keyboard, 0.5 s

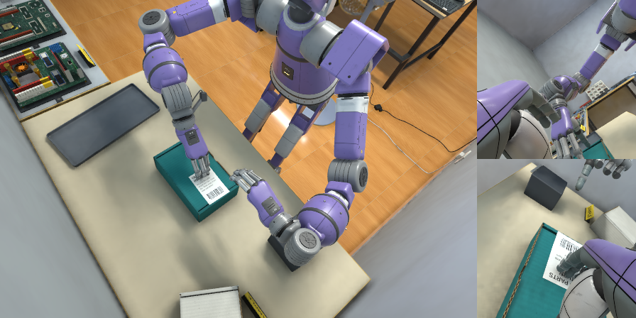R -41 866 484, -4 100 6, 50 7 -86, 96, tips 15 -12 123, 21 106 124, 4 106 125, -13 107 121. L 100 767 349, -47 67 57, 43 74 -52, 68, tips 15 -5 124, 21 -88 125, 4 -88 125, -13 -89 122. Base. Camera 960, 9 87 49, 99 -10 0

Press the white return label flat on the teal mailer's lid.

R> a6 f1 w7
